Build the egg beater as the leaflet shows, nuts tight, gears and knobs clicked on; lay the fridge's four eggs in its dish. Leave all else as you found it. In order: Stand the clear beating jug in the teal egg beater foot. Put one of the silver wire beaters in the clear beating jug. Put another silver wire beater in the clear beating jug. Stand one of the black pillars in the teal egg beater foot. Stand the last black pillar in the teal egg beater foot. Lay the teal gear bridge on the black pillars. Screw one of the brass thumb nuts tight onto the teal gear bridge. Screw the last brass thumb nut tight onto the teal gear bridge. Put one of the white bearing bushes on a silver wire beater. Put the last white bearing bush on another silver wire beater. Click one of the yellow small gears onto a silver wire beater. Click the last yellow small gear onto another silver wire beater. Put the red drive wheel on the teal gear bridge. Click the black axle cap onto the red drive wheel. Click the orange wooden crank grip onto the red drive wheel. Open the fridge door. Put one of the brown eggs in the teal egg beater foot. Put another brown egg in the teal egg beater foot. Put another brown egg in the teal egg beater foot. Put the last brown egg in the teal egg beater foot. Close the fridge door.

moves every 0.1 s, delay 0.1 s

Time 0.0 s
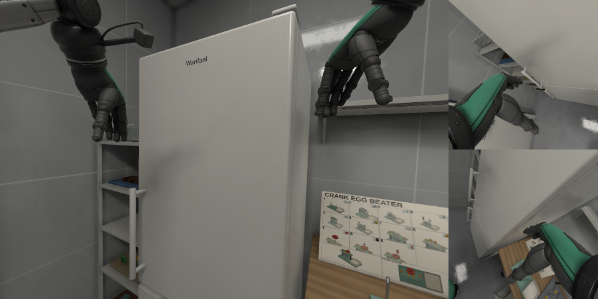C502 R550482327499600500481500598096t515488623i521606624m504606625r487607622l472604602e596499269 L439497347500600500519500402096t515512623i521394624m504394625r487393622l472396602e418502261 E489495

hold
E494510
E480534
E461568
E444600
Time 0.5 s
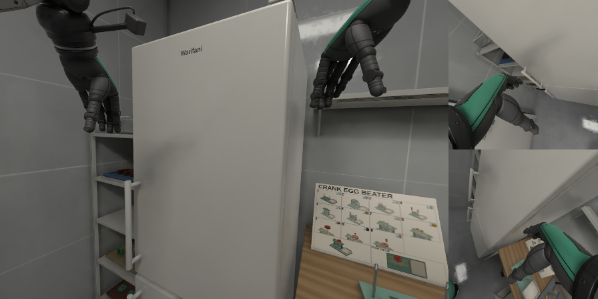C506 R546480329499600500477500597096t515488623i521606624m504606625r487607622l472604602e595498273 L435496344500600500523500403096t515512623i521394624m504394625r487393622l472396602e417501258 E487499

E433618
E432619
E442601
E462568
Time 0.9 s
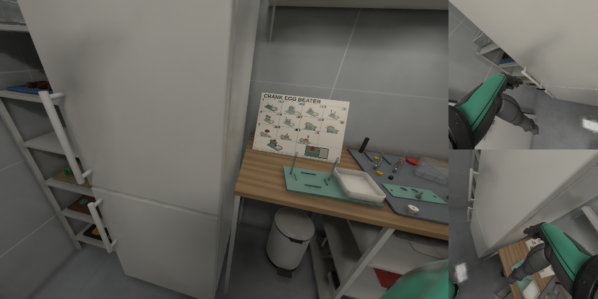C532 R518470338499600500453500588096t515488623i521606624m504606625r487607622l472604602e579488297 L406486324500600500547500412096t515512623i521394624m504394625r487393622l472396602e411491237 E472526

hold
hold
hold
hold
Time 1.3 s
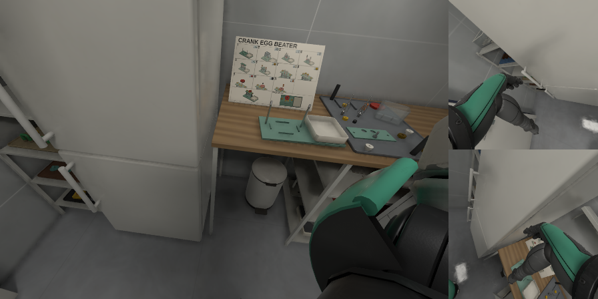C542 R507467341499600500445500583096t515488623i521606624m504606625r487607622l472604602e572484306 L397482316500600500555500417096t515512623i521394624m504394625r487393622l472396602e411487230 E466536

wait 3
R501497499 L501497499
R501491498e497496504 L501491498e500498504
R501485498e496491505 L501484498e500494506
R501479498e498484504 L501478499e502488506
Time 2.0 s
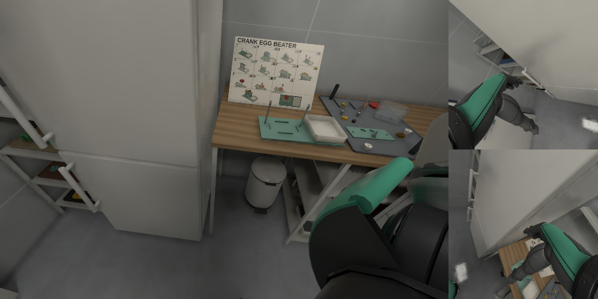C542 R507466341499600500445500583096t515488623i521606624m504606625r487607622l472604602e571484306 L397482316500600500555500417096t515512623i521394624m504394625r487393622l472396602e411488231 E466536

R501476498501500500500e497480502 L501476499500500501500e506483506
R501472499e494477500 L501471499e510479506
R500472500e494477499 L501472499e512478506
R500475500e496478499 L500476500e510479504
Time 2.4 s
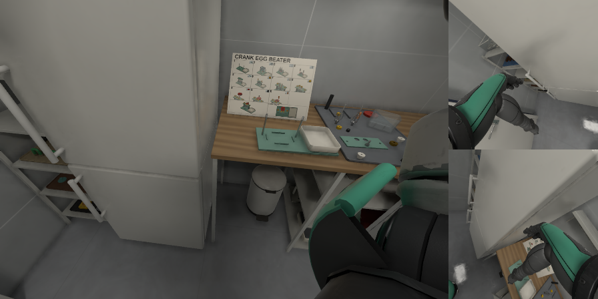C540 R505466344499600501444499583096t515488623i521606624m504606625r487607622l472604602e566487311 L395481319499600501556501417096t515512623i521394624m504394625r487393622l472396602e411491237 E466536

R499478500e498479499 L499478501e507480503
R499479501e499479499 L499478501e506480502
R500478500e499478499 L500478501e506479502
R500478500e499479499 L500478500e506479501
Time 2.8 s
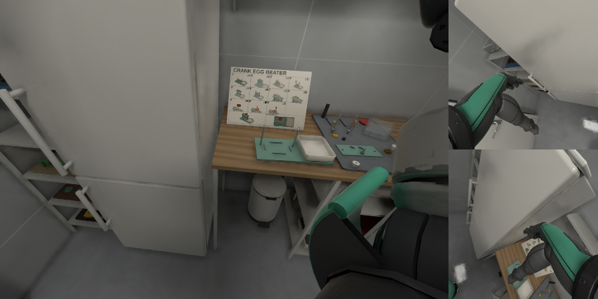C538 R503467347499600501444499583096t515488623i521606624m504606625r487607622l472604602e563489313 L393482322499600500556501417096t515512623i521394624m504394625r487393622l472396602e413494241 E466536

R500479501e499479499 L500479500e506479502
R499479501e498479499 L499479501e506479502
R499479501e498480500 L499479501e506479502
R499480500e499480500 L500480501e504480502
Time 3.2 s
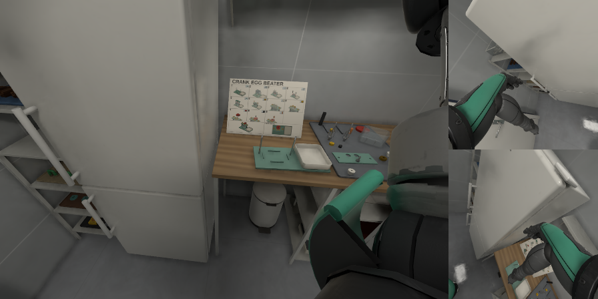C537 R501468350499600501444499583096t515488623i521606624m504606625r487607622l472604602e561490315 L391483324499600500556501417096t515512623i521394624m504394625r487393622l472396602e414495244 E466536

R500480500499500500500e499480500 L500480501e504480502
R500478500e498479500 L499479500e506479502
R500480501e498480501 L500480500e504480502
R500482501e499482502 L500482501e503482502
